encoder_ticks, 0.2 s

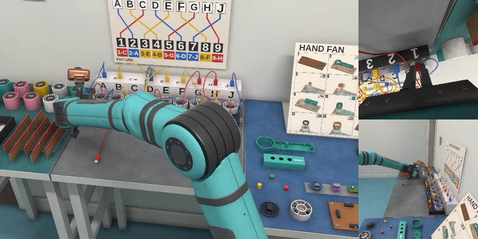R joints -16 26 90 -75 47 100, 1004 99 855, 71 -53 -47, 60 80 0, 13. Base. Camera -111 387 1607, 70 -39 -59, -49 -87 0
1872,2338,3068,1196,2579,3186,13,0,0,2048

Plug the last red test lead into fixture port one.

1872,2344,3076,1187,2576,3200,0,0,0,2048
